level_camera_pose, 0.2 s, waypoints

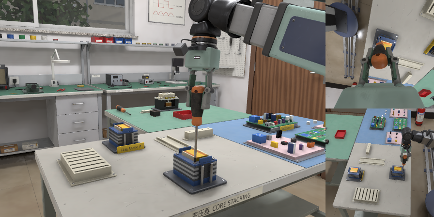R 92 111 665, -7 99 -9, -77 0 64, 32. Base. Camera 343, 0 19 98, 100 -2 0
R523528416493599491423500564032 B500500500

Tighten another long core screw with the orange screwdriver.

R523529416490599497473500596000
